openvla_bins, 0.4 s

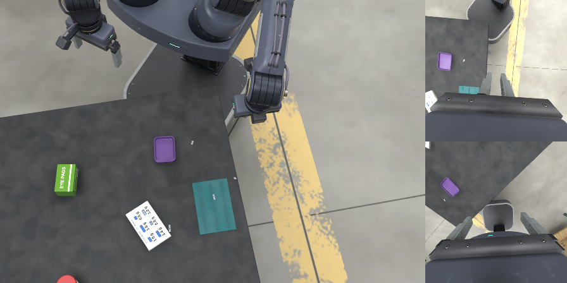R -295 -230 1339, -3 41 91, -88 -44 17, 110. L 98 -75 1343, -7 17 98, 99 -14 9, 19. Camera 1383, 3 -41 -91

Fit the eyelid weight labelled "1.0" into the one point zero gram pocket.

128 128 128 128 128 128 255 93 139 154 150 101 86 46
